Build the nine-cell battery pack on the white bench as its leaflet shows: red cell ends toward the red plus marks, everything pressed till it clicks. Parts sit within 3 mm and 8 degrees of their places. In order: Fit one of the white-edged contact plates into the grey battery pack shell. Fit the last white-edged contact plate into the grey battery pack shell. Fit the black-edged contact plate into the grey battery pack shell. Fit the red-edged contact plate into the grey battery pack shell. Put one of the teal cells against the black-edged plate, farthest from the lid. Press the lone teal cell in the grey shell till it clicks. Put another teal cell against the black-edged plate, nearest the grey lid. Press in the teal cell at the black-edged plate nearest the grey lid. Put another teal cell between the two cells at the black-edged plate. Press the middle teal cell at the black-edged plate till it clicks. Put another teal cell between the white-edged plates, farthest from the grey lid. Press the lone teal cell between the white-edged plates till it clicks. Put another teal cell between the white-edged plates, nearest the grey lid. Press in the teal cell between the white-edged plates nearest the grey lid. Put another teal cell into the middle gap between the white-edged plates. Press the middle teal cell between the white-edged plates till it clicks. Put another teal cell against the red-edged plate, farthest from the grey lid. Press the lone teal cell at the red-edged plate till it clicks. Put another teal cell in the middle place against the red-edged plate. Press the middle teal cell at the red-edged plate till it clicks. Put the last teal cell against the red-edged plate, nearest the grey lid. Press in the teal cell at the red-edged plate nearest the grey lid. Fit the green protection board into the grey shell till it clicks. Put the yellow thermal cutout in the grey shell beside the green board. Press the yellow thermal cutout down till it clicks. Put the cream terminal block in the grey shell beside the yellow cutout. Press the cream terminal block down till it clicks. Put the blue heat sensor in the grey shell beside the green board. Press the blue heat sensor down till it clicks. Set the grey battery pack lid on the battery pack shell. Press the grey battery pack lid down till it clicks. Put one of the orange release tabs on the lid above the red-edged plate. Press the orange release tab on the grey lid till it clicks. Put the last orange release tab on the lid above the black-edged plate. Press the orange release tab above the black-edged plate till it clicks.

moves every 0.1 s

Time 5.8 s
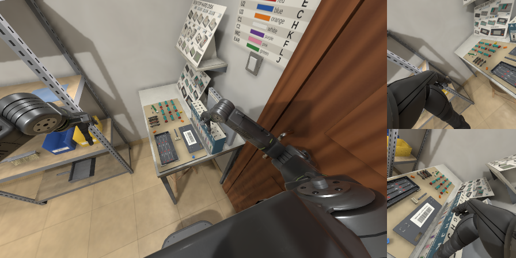C549 R515623361500600500467500594081t513490603i518589604m503589605r489590602l476588586e582601297 L406591325500600500533500406081t513510603i518411604m503410605r489410602l476412586e374561240 E480549

R500499499 L500499499
B500501498
B501505494
B503511487
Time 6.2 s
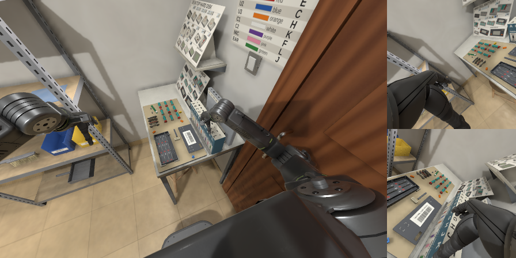C549 R514623361500600499467500594081t513490603i518589604m503589605r489590602l476588586e581601298 L406591325500600500533500406081t513510603i518411604m503410605r489410602l476412586e373561239 E480549

B505518480
B506523474
B507528468
L499500498 B509533462
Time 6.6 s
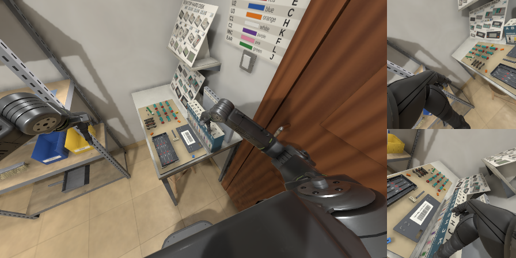C549 R515623361500600499467500594081t513490603i518589604m503589605r489590602l476588586e582601299 L406591325500600500533500406081t513510603i518411604m503410605r489410602l476412586e375561238 E480549

B511538456
B512543450
B514547445
B515552440
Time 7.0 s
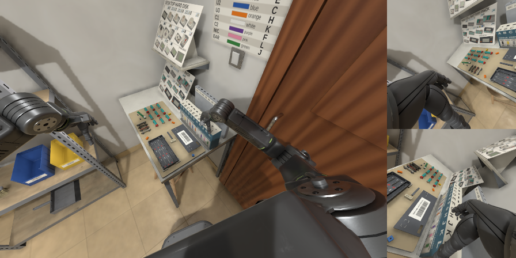C549 R514623361500600500467500594081t513490603i518589604m503589605r489590602l476588586e582601300 L406591326500600500533500406081t513510603i518411604m503410605r489410602l476412586e375561238 E480549

B517555436
B518559431
R500500499 B519561428
B520564425
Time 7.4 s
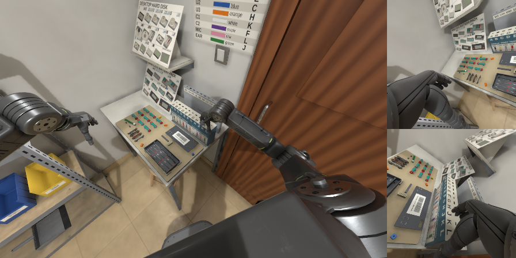C549 R515623362500600500467500594081t513490603i518589604m503589605r489590602l476588586e583601300 L406591326500600500533500406081t513510603i518411604m503410605r489410602l476412586e376561237 E480549

B521566422
B521568420
B522570419
B523571418
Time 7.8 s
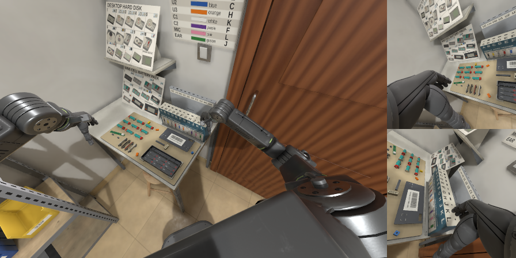C549 R515623362500600500467500594081t513490603i518589604m503589605r489590602l476588586e583601301 L406591326500600500533500406081t513510603i518411604m503410605r489410602l476412586e377561237 E480549

B523571417
B522570417
B522570417
B522569418
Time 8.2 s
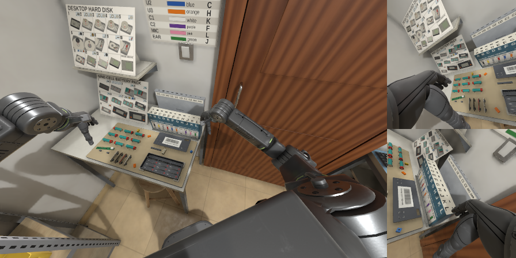C549 R515623362500600500467500594081t513490603i518589604m503589605r489590602l476588586e583601301 L406591326500600500533500406081t513510603i518411604m503410605r489410602l476412586e377561237 E480549

B522568420
B521566423
B520564426
B519561428
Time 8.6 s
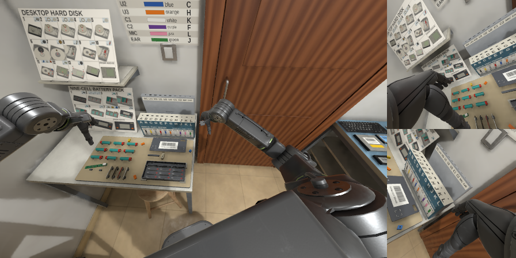C549 R515623361500600500467500594081t513490603i518589604m503589605r489590602l476588586e584601300 L406591326500600500533500406081t513510603i518411604m503410605r489410602l476412586e377561237 E480549

B518558432
B516555436
B515551441
B514547445
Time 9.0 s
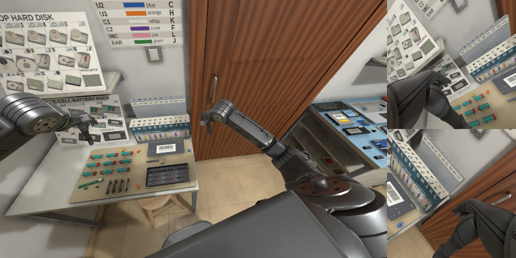C549 R515623361500600500467500594081t513490603i518589604m503589605r489590602l476588586e584601299 L406591325500600500533500406081t513510603i518411604m503410605r489410602l476412586e376561238 E480549

B512542451
B510538456
B509533462
B508527468
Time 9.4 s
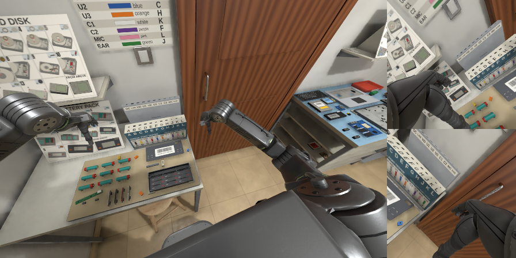C549 R515623361500600500467500594081t513490603i518589604m503589605r489590602l476588586e583601298 L407591325500600500533500406081t513510603i518411604m503410605r489410602l476412586e375561239 E480549

B506522475
B504516481
B502511487
hold
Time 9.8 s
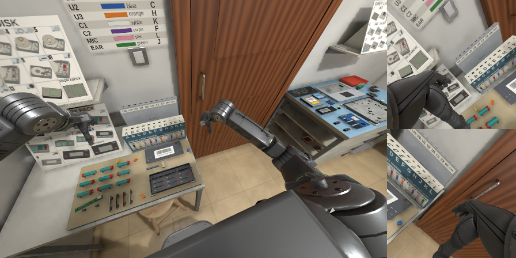C549 R515623361500600499467500594081t513490603i518589604m503589605r489590602l476588586e583601297 L407591325500600500533500406081t513510603i518411604m503410605r489410602l476412586e375561240 E480549

hold
hold
hold
hold
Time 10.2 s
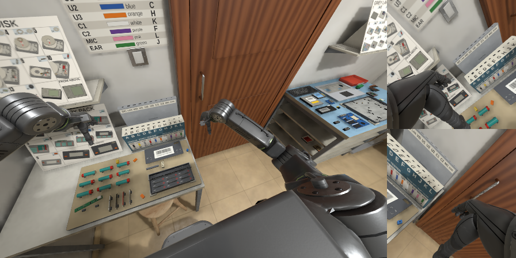C549 R515623361500600499467500594081t513490603i518589604m503589605r489590602l476588586e582601297 L406591325500600500533500406081t513510603i518411604m503410605r489410602l476412586e373561240 E480549

hold
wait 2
R501499499
hold
hold
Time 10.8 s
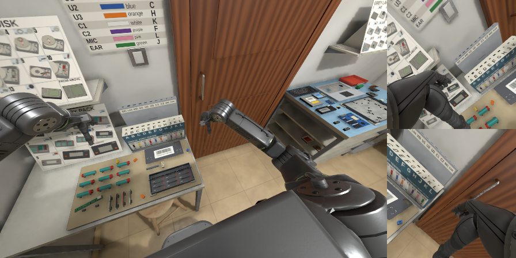C549 R515623361500600499467500594081t513490603i518589604m503589605r489590602l476588586e582601297 L406591325500600500533500406081t513510603i518411604m503410605r489410602l476412586e374561240 E480549

E501500
E514505
E542515
E575526
E600534
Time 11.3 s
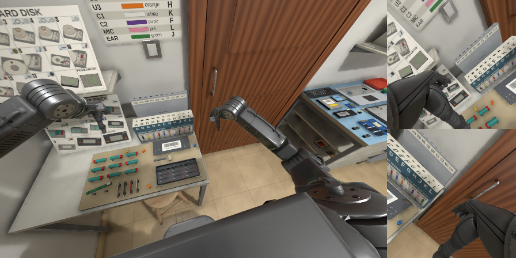C552 R532622358500600500480500598081t513490603i518589604m503589605r489590602l476588586e590600286 L420590337500600500520500402081t513510603i518411604m503410605r489410602l476412586e376560257 E488552

E606536
E589530
E557519
hold
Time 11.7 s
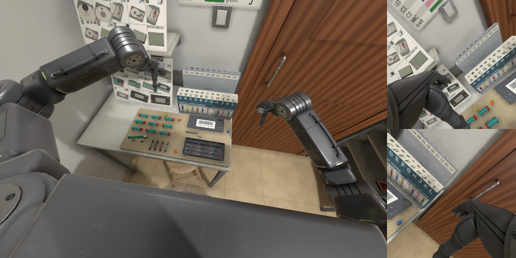C559 R579620337500600500519500598081t513490603i518589604m503589605r489590602l476588586e605597248 L467587361500600500481500402081t513510603i518411604m503410605r489410602l476412586e396558303 E510559

hold
hold
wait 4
Lr500502500
Li501500500m501500500r500521501l501508504
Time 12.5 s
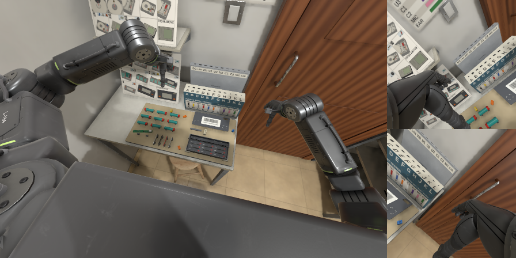C560 R582620334500600500522500597081t513490603i518589604m503589605r489590602l476588586e605597244 L471587362500600500478500402081t513510603i518411604m503410605r489410602l476412586e398557307 E512560

Li502500500r501546487l503534504
Lm502500500r502549465l506552486
Lr502531455l505542464
Ll503519464
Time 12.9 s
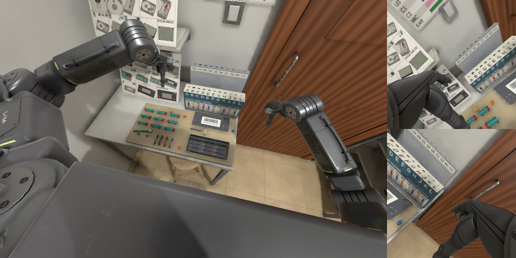C560 R582620334500600500522500597081t513490603i518589604m503589605r489590602l476588586e605597244 L471587362500600500478500402081t513510603i520411604m505410605r491465569l482465573e398557307 E512560

Ll500503478
Lr500500496l500500493
L500499498500501500500t500497501i500506501m500503500l500500497
L500500493500506500500t500491501i500512501m500509500e496496497
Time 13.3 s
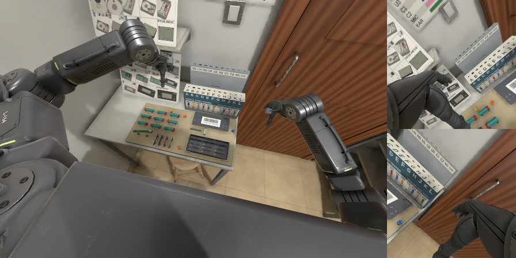C560 R582620334500600500522500597081t513490603i518589604m503589605r489590602l476588586e605597244 L471587362500600500478500403081t513510603i520413605m505411605r492466556l482468551e398557307 E512560

L499500487500514500500t500489501i500514501m500512500e489495491
L498503476500526500500t500488500i500512500m500512500
L497506466500538500500t500489500i500511500m500512500
L497513456500549500500t500488500i500511500m500512500
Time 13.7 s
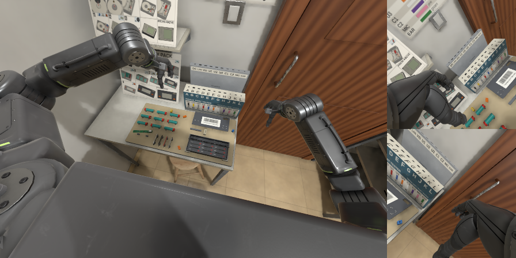C560 R582620334500600500522500597081t513490603i518589604m503589605r489590602l476588586e605597244 L471588356499600500457499410055t513496605i520430606m505426605r492466555l482468551e393556303 E512560

L497520450500556499500t500487500i500511500m500512500
L497530447500560499500t500488500i500512500m500512500
L497540446500561499500t500490500i500506500m500512500
L497553447500561499500t500491500i500506500m500505500
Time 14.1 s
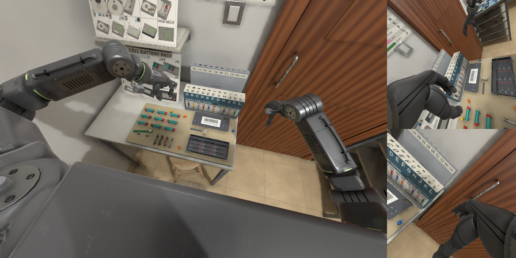C560 R582620335500600500522500598081t513490603i518589604m503589605r489590602l476588586e605597245 L470597341499600500413499452026t513481605i520443606m505442605r492466555l482468551e385557293 E512560

L497564450499558499500t500496500m500505500
L498574456499550499500i500502500m500501500
L498580464499541499500t500493498i500505499m500506499r500500499l500499499e507524503
L499580473500530499500t500498500i500500499m500501500r500501500
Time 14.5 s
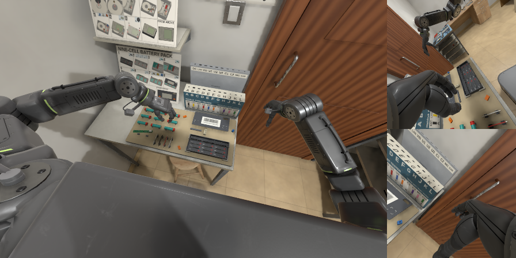C560 R582620335500600500522500597081t513490603i518589604m503589605r489590602l476588586e605597245 L469618327499600500400499506016t513476604i520447606m505446605r492466555l482467550e385563291 E512560

L499574481500521499500i500499500r500500501
L499559488r500500501
L499543493500506500500
L499525496
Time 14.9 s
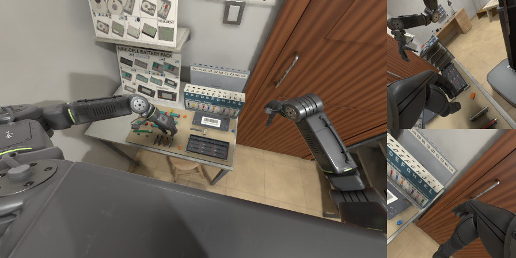C560 R582620335500600500522500597081t513490603i518589604m503589605r489590602l476588586e605597244 L469638322500600500403500524016t513475605i520446605m505447605r492466556l482467550e388570292 E512560

hold
hold
hold
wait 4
L500498498
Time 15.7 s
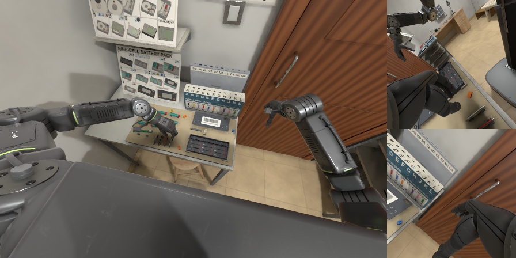C560 R582620335500600500522500597081t513490603i518589604m503589605r489590602l476588586e605597245 L469642322500600500403500525016t513475605i520446606m505447605r492466556l482467550e389572293 E512560

hold
hold
hold
R501499499500499500500 L500501499
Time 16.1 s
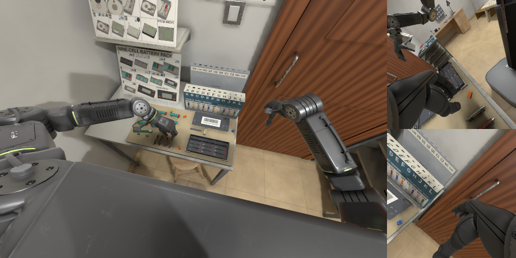C560 R582620335500600500522500598081t513490603i518589604m503589605r489590602l476588586e605597245 L469641322500600500403500525016t513475605i520446606m505447605r492466556l482467550e389572293 E512560

R505498498500496500500e509492497 L497507501
R510498496500492500500e516483493 L495517503
R514499495501489500500e521478490 L493533505
R515501495501488500500e519479489 L494545505501501500500
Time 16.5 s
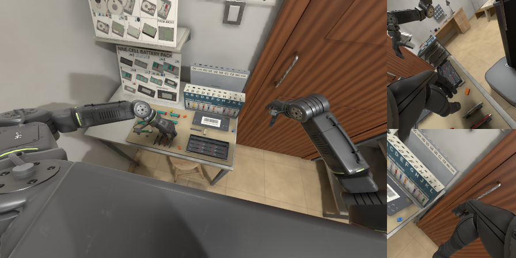C560 R585620334500600500514500599081t513490603i518589604m503589605r489590602l476588586e609593243 L467647323500600500403500525016t513475605i520446606m505447605r492466556l482467550e390573293 E512560

R511501496e513485492 L495547503
R506500497500495500500 L497540501
L498526500
hold
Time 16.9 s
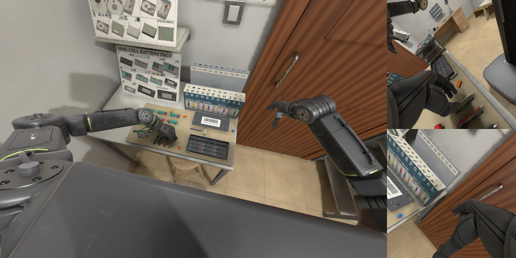C560 R587620333500600500508500600081t513490603i518589604m503589605r489590602l476588586e612589240 L466659324500600500403500526016t513475605i520446606m505447605r492466556l482467550e393579293 E512560

R500499499
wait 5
R500499498
hold
hold
R499499498
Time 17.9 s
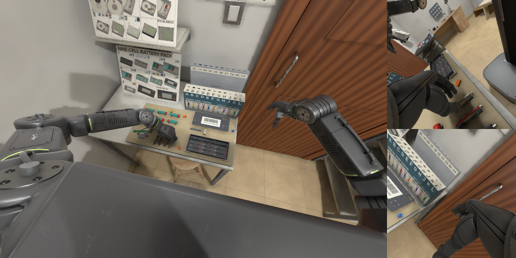C560 R587620333500600500508500600081t513490603i518589604m503589605r489590602l476588586e612589240 L466660324500600501403500526016t513475605i520446606m505447605r492466556l482467550e393580293 E512560

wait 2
R500499499
L500501499t500496500i500503500m500503500
L500508499t500494500i500506500m500505500
L500516499t500494500m500506500
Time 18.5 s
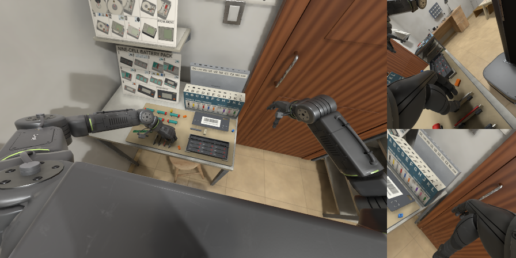C560 R587620333500600500508500600081t513490603i518589604m503589605r489590602l476588586e613589240 L466661324500600501403500526008t513471605i520450606m505450606r492466556l482467550e394580293 E512560

L500518499t500494500i500506500m500506500
L500514498t500495500i500506500m500506500
L500508499t500495500i500506500m500506500
Lt500496498i500502499m500501499r500500499
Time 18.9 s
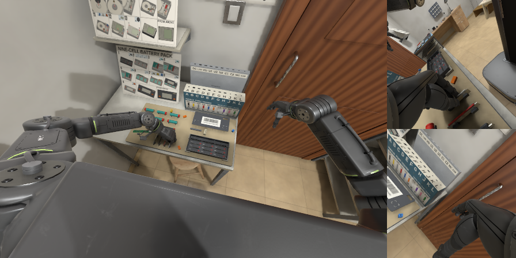C560 R587620333500600500508500600081t513490603i518589604m503589605r489590602l476588586e613589240 L466666324500600500403500526000t513468606i520456606m506456606r492466556l482467550e395583293 E512560

Lt501490495i499503497m499503497r500500498l501500499
Lt502485493i498505496m499505496r500500497l501500498
hold
Li499506497m500506497r500500498l500500498
Li499506498r500500498l500500498
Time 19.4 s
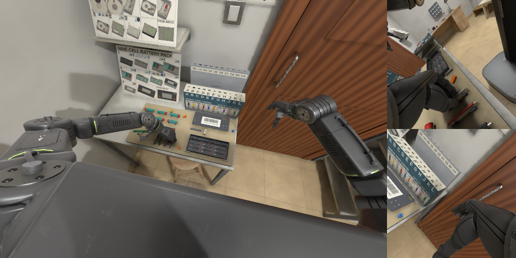C560 R587620333500600500508500600081t513490603i518589604m503589605r489590602l476588586e613589240 L466666324500600501403500526000t513466604i520456604m506456605r492466552l482467547e395583293 E512560

Lt501486495r500500498
Lr500500498l500500498
L500496498
L500488498r500500498l500499498
L504478498
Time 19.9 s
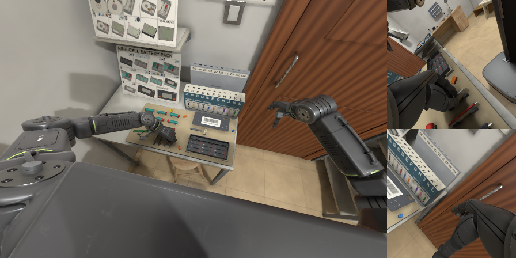C560 R587620333500600500508500600081t513490603i518589604m503589605r489590602l476588586e613589240 L466664324500600501403500526000t513466604i520456605m506456605r492467549l482466544e395582293 E512560

L523474495
L546476492r500499499l500499499e516500518
L570484488e532510526
L584490486e546517531
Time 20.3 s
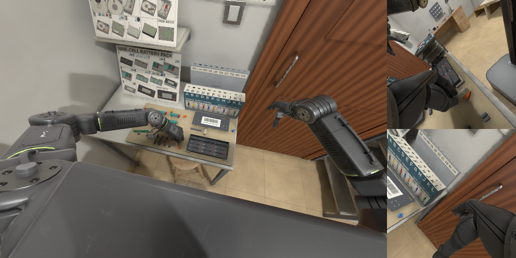C560 R587619333500600500508500600081t513490603i518589604m503589605r489590602l476588586e613589241 L480658322500600501403500526000t513466604i520456605m506456605r492466548l482465543e398582297 E512560

L589495484r500499499
L584498485
L567501487
L547504490
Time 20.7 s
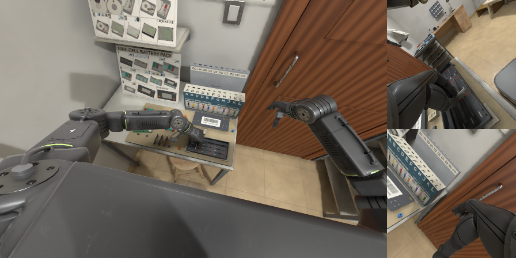C560 R587620333500600500508500600081t513490603i518589604m503589605r489590602l476588586e612589240 L504658317499600500403499526000t513466604i520456605m506456605r492465548l482465543e414588305 E512560

L526505494r499499499
hold
hold
hold
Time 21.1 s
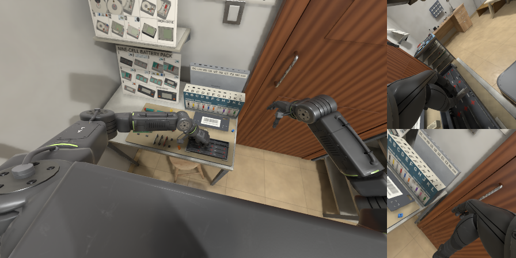C560 R587620333500600500508500600081t513490603i518589604m503589605r489590602l476588586e612589240 L509659316500600501403500526000t513466604i520456605m506456605r491464547l482465543e420591306 E512560

hold
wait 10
L497504500500500495500
L495508500500501491500
L495511500500501491500
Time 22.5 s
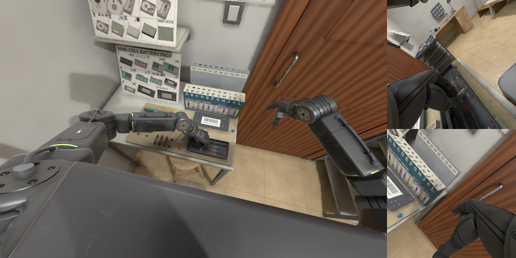C560 R587620333500600500508500600081t513490603i518589604m503589605r489590602l476588586e612589240 L509660316504600500403503526000t513466604i520456605m506456605r491464547l482465543e419592305 E512560

L496511500
L497510500
L499508500
hold
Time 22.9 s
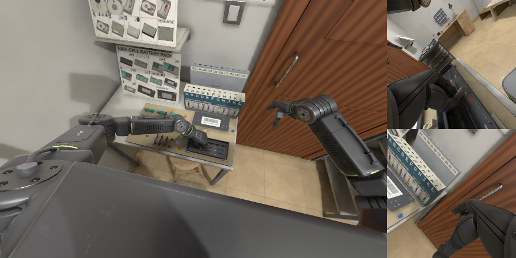C560 R587620333500600500508500600081t513490603i518589604m503589605r489590602l476588586e612589240 L509663317509600500404508526000t513466604i520456605m506456605r491464547l482465543e418593303 E512560

L499503499501500500500
hold
Lt502487495m498507496
hold
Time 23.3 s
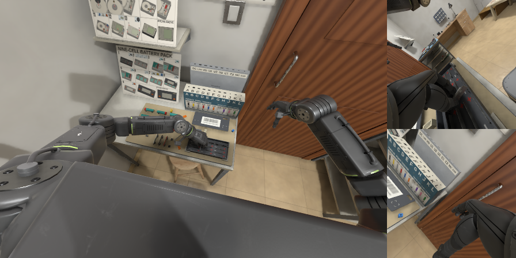C560 R587620333500600500508500600081t513490603i518589604m503589605r489590602l476588586e612589241 L509663317509600501404508526000t513465604i520456605m505456605r491464547l482465543e418594303 E512560

hold
L499503499t501493498i499503499m500504498
Lt501500500i501500500m501500500
Lt500501500i500499500m501499500
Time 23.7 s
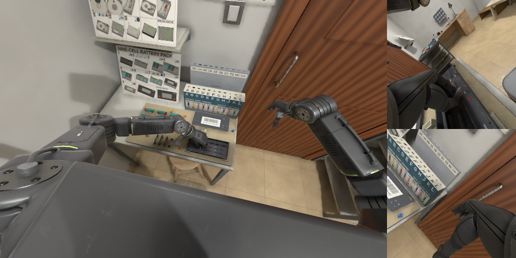C560 R587620333500600500508500600081t513490603i518589604m503589605r489590602l476588586e612589241 L508664317509600501404508526000t513467604i520455605m505455605r491464547l482465543e418594303 E512560

Lt500501500i500498500m501498500
Lt500502500i500498500m500498500
Lt500502500i500497500m500497500
Lt500504500i500497500m500497500
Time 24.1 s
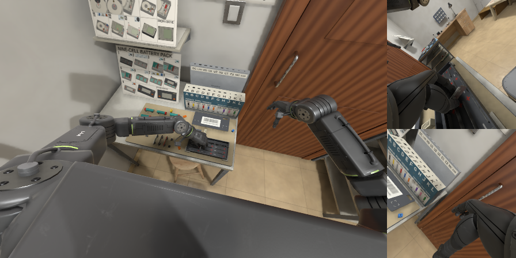C560 R587619333500600500508500600081t513490603i518589604m503589605r489590602l476588586e612589240 L508664317509600501404508526004t513469604i520452605m505452605r491464547l482465543e418594303 E512560

Li500497500m500497500r500500503l501502502
Lr500501503l500501502
Lm500498500r500502506l500501504
L500498499t500503500i500497500m500497500r500501503
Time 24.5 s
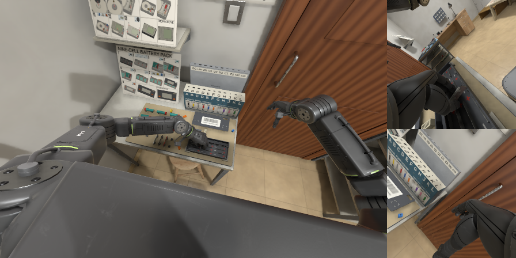C560 R587620333500600500508500600081t513490603i518589604m503589605r489590602l476588586e612589240 L508664317509600501404508527009t513472604i520450605m505450605r491465551l482466546e418594303 E512560

L499491499i500497500m500497500r500500503
L496483500t500503500r500500502l500500501
L479478503500500501500l500500501
L460479507r500500502l500500501
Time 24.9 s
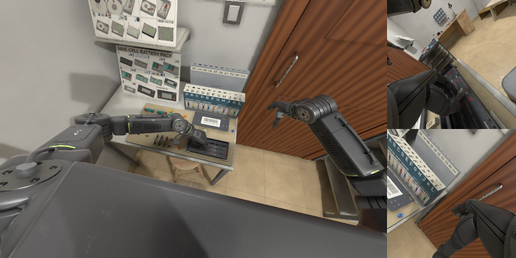C560 R587620333500600500508500600081t513490603i518589604m503589605r489590602l476588586e612589240 L505660317508600501404508526016t512475604i520447605m505447605r491466554l481466548e416592303 E512560

L439485511500500502500l501500501e457475490
L424492513499499503500r500500501e452473483
L415496515499499503500e453473479
L412499515499499504500l500500501
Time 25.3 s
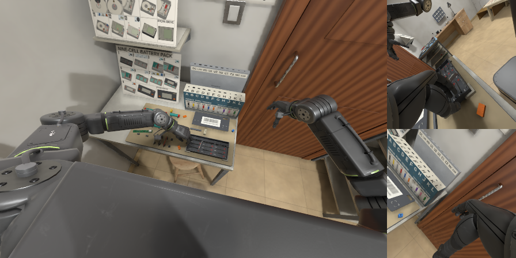C560 R587619333500600500508500600081t513490603i518589604m503589605r489590602l476588586e613589240 L483657322506600501404505526016t512475604i520447605m505447605r491466555l482466549e402584299 E512560

L411499515
L412500515499500504500
L417500514l500501501
L425501513500500503500
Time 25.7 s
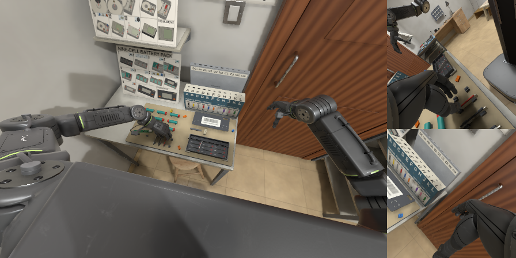C560 R587620333500600500508500600081t513490603i518589604m503589605r489590602l476588586e613589240 L456657327502600500403502525016t512475604i520447605m505447605r491466555l482467550e390577291 E512560

L443505510500500503500
L461510506
L479509503
hold
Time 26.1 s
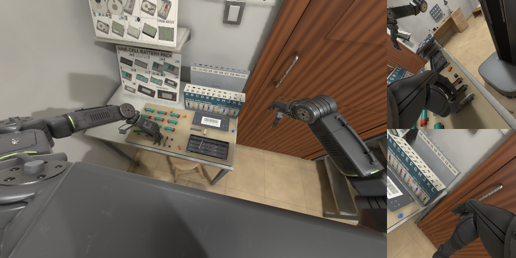C560 R587620333500600500508500600081t513490603i518589604m503589605r489590602l476588586e613589240 L444659330500600500403500525016t512475604i520447605m505447605r491466555l482467550e387575288 E512560

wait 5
L501500499
hold
L501499499
L501499499
hold
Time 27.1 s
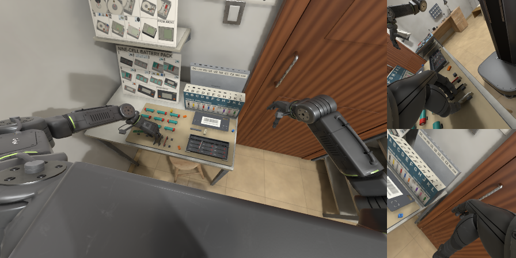C560 R587620333500600500508500600081t513490603i518589604m503589605r489590602l476588586e613589240 L444660330500600500403500525016t512475604i520447605m505447605r491466555l482467550e387575288 E512560

hold
L506491499499500500500
L514484497498500500500
L535482495495501499500e509499514
L557486492492502498500
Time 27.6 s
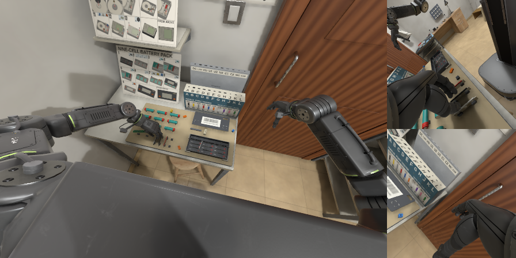C560 R587620333500600500508500600081t513490603i518589604m503589605r489590602l476588586e613589240 L448656329500600498403500526016t512475604i520447605m505447605r491466555l482467550e387575289 E512560

L578491489489503498500
L590495487487504498500
L596497486486505498500
L598498486487505498500e564528537
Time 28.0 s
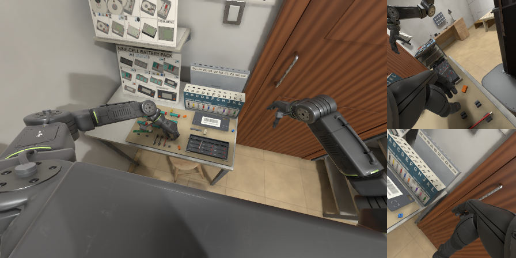C560 R587620333500600500508500600081t513490603i518589604m503589605r489590602l476588586e613589240 L473655325502599485404506529016t512475604i520447605m505447605r491466555l482467550e399582298 E512560

L595499486487505498500e569525533
L588500486488505498500e569521528
L569504489491504498500
L548508491494502499500
